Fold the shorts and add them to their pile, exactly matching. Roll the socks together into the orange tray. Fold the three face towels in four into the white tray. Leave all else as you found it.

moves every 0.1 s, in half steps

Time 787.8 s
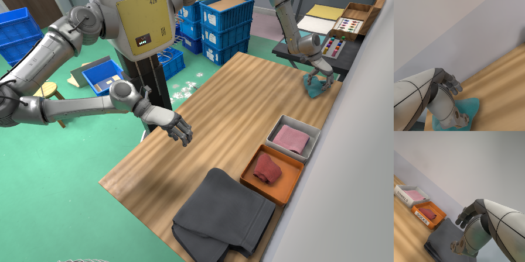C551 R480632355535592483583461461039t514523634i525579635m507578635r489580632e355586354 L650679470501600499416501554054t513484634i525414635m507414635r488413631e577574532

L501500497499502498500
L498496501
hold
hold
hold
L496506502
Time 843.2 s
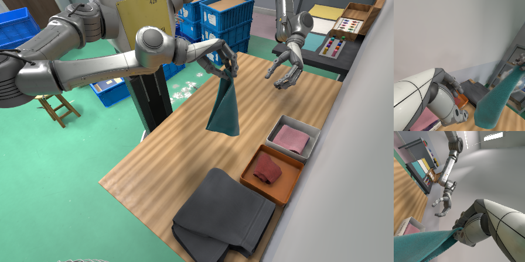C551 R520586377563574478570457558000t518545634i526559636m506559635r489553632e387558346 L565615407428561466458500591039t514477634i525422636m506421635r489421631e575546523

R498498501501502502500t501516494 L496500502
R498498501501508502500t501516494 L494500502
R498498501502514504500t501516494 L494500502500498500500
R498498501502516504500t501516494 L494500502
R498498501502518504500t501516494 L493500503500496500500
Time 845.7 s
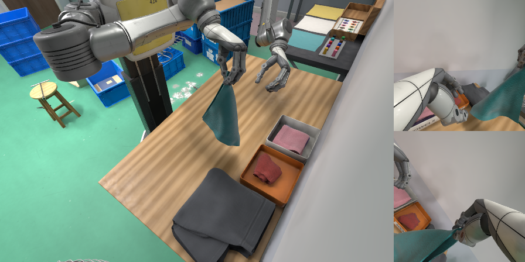C551 R520586371491590458583483447000t518544634i526558636m506558634r489553632e428549353 L557620407433557452441500581038t514476634i525423636m506422635r489422631e576567537

R501498493504536509500t502516494e546476526 L488504503498494501500
R499498494504536509500t502516494e541458530 L488504503498494501500
R499496494504536509500t502516494e538452532 L488502503498494501500
R499496494504534509500t502516494e538456533 L486502502498494501500
R499498494504534509500t502516494e537458534 L487504501
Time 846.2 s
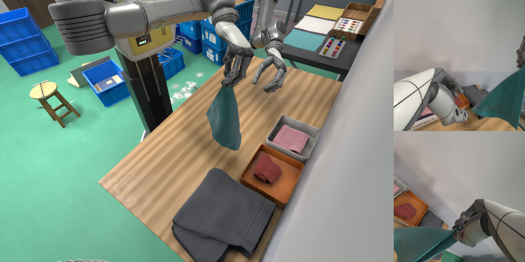C551 R520586370471590467563492423000t518544634i526558636m506558634r489553632e439539361 L555621408436556447437501578038t514476634i525423636m506422635r489422631e575576540

R499498492505534507500t502516494e535460535 L487504501499496503500
R499498492505534507500t502516494e533464536 L489502500499494503500
R497498493503532507500t502516494e534468538 L487504501498494501500
R497498493503532507500t502516494e534470538 L487504501500494500500
R499498492505532507500t502516494e534474538 L488502503500494500500
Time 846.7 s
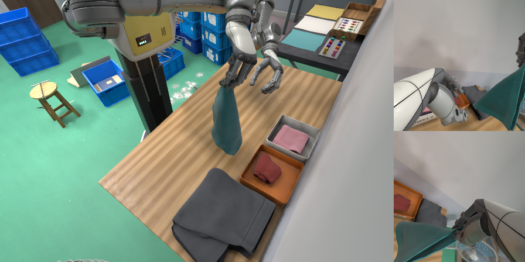C551 R519587368457588482537499407000t517544634i526558636m506558634r489553632e446529370 L553623408438555444433500574038t514476634i525423636m506422635r489422631e574583542

R499498492505530507500t502516494e535476540 L490502502498496501500
R497498493503528507500t502516494e535480540 L490502502498496501500t500499500m500501500r500501500
R498498494503528507500t502516494e535484540 L489502500499496503500
R497498493503528507500t502516494e534488538 L489502500499496503500
R497498493502526506500t502516494e532490539 L489502500500496500500
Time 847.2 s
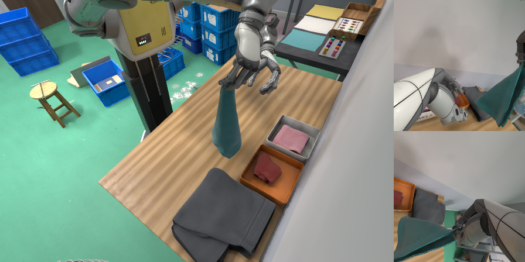C551 R519587367448586498512505401000t517544634i526558636m506558634r489553632e454523380 L551624408439553441431500572036t514476634i525423636m506423635r489422631e573589543

R498498494502524506500t502516494e530492539 L492502501500496500500
R496498495504522505500t502516494e530496535 L492500501498496501500i500501500
R496498495504520505500t502516494e529502531 L492500501498496501500
R498500494502518504500t502516494 L490502502500496500500
R496500495502518504500t502516494e527514523 L491502500
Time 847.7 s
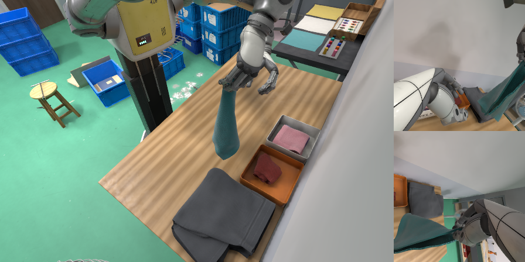C551 R520587366445583511493508401000t517544634i526558636m506558634r489553632e460522387 L550624408441553439428500569036t514476634i525423635m506423635r489422631e571593544

R496498495502516504500t502516494 L491500500500498500500
R496498495502512504500t502516494e522510521 L494500501
R495500498501510502500t502516494 L494500502498498501500
R496498500501508502500t502516494e518508516
R496498500t502516494
